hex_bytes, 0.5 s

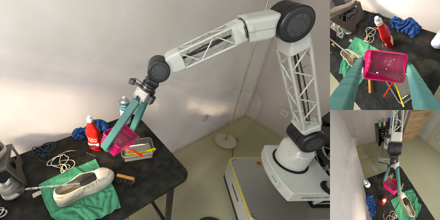R -201 716 703, -46 88 -11, 44 34 83, 163. Camera 838, 2 60 80, 100 -3 0

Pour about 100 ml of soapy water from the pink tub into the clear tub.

7E28227A78C78CE7FA29D
